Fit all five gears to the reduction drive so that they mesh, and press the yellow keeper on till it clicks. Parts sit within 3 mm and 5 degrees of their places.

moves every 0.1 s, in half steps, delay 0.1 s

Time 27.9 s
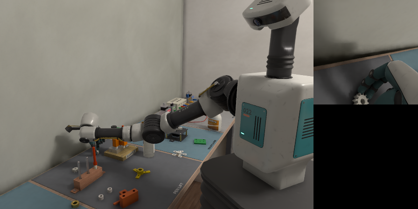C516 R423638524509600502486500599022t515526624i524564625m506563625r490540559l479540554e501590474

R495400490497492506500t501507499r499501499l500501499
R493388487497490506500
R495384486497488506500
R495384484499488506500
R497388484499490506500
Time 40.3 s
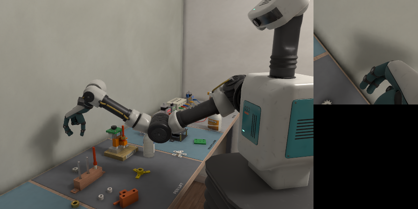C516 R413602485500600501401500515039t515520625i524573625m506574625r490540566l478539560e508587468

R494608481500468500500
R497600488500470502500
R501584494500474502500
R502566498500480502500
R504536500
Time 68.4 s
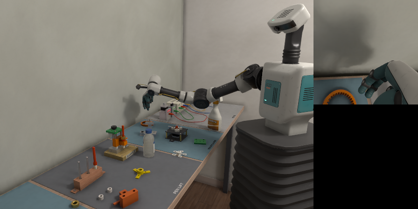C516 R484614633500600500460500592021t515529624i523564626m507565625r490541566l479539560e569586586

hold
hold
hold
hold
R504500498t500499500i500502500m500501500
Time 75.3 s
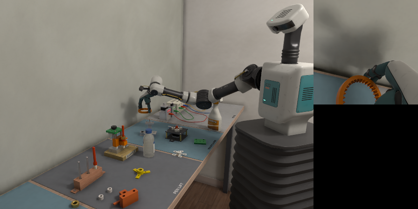C516 R481614626500600500437500578087t515497624i524599626m507598625r490542556l478541551e574588591

hold
B500501499
B501507496
B502517491
B503529485
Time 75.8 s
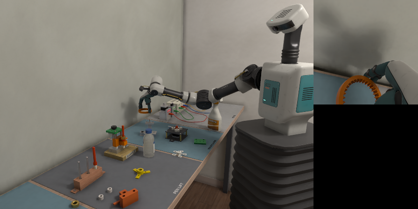C516 R483615626500600500438500578087t515497624i524599626m507598625r490542556l478541551e576588589

B504539479
B506549473
B508556469
B509563465
B509568463
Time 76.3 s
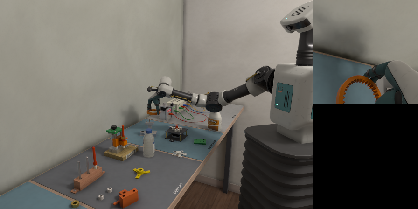C516 R499614616499600500445500583087t515497624i524599626m507598625r490542556l478541551e586588575

B509571461
B510571461
B510569461
B509568462
B508563465
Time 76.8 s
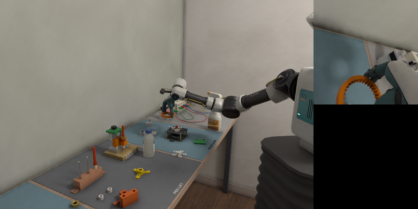C516 R522614599499600500457500590087t515497624i524599626m507598625r490542556l478541551e602588547

B507556469
B507549473
B505539479
B503529484
B502517490
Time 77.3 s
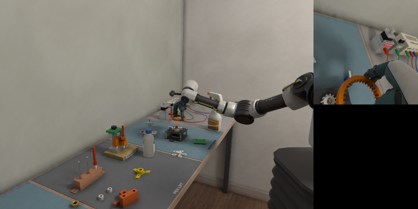C516 R537614584500600500466499594087t515497624i524599626m507598625r490542556l478541551e613588521

hold
hold
hold
hold
hold
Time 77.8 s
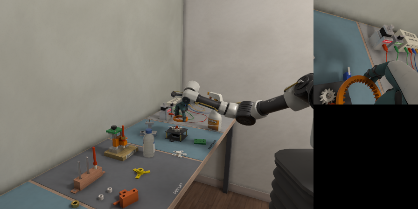C516 R538615585500600500467500594087t515497624i524599626m507598625r490542556l478541551e614588520

hold
hold
hold
hold
hold
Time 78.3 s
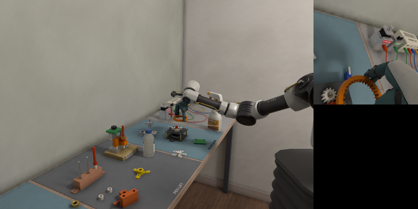C516 R538614584500600500467500594087t515497624i524599626m507598625r490542556l478541551e614588520

hold
R490498481500488500500
R477504466500478500500
R471516459500470500500
R477528466500470500500
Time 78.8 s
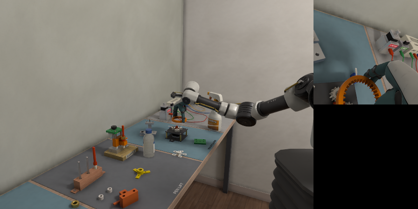C516 R534616580500600500456500590087t515497624i524599626m507598625r490542556l478541551e614590519

R486536479500472500500
R495536488500476502500
R500522496
hold
R502496498500500500500
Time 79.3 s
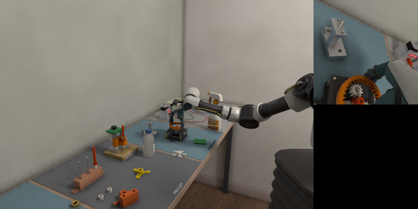C516 R532623577499600500442500581087t515497624i524599626m507598625r490542556l478541551e617592519

hold
hold
R502502496
R502506496502498500500
R502512496
R502514498
